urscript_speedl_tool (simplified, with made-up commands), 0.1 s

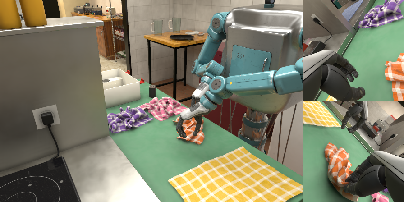R 205 539 983, -10 99 -9, -75 -14 -65, 0, tips 15 36 126, 21 49 125, 5 48 126. L 134 516 768, 1 100 0, 100 -1 3, 26, tips 15 -26 124, 21 -67 125, 4 -67 125. Base. Camera 601, -1 44 90, 100 3 0

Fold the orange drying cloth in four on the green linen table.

right: speedl(in_tool([0.000, 0.000, 0.000, 0.00, 0.00, 0.00]), a=5)
right: rq_move(255)
right: set_thumb([0.000, 0.000, 0.000])
right: set_index([0.000, 0.000, 0.000])
right: set_middle([0.000, 0.000, 0.000])
left: speedl(in_tool([0.078, -0.013, 0.006, 0.03, 0.02, 0.55]), a=5)
left: rq_move(204)
left: set_thumb([0.000, -0.011, 0.000])
left: set_index([0.000, 0.012, 0.000])
left: set_middle([0.000, 0.013, 0.000])
set_base([0.000, 0.000, 0.00])
